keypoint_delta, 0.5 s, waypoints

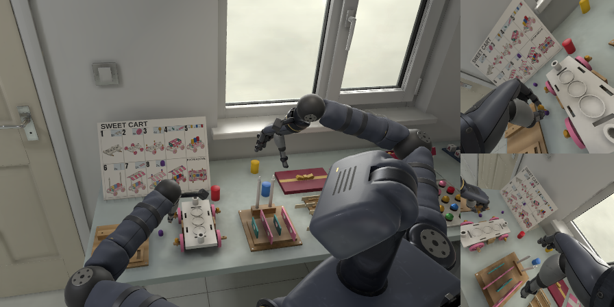R 139 556 885, 0 100 0, -64 0 77, 96, tips 15 -12 123, 21 106 124, 4 106 125, -13 107 122, -28 104 102. L -179 765 835, -10 99 4, 18 6 -98, 1, tips 15 -35 124, 16 -57 125, 7 -45 63, -10 -42 56, -22 -42 51. Base. Camera 868, 1 53 85, 100 -2 0

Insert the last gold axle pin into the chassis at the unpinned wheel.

R500500500t500500500 L666491478500499503502500494t501488496i502510497m500500500r500500500l501501500 B500500500
